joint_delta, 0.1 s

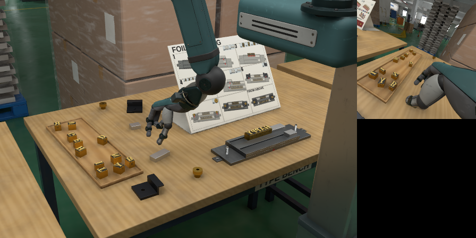R joints -31 81 118 -63 33, 395 233 936, 0 38 -93, 100 9 3, 21, tips 15 21 125, 15 72 126, 6 44 74. Torso joints 969. Base. Camera -449 706 1450, 76 -49 -43, -54 -84 1

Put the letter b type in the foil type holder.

R449519425546571501t500500500i500499500m500500500 B500500500
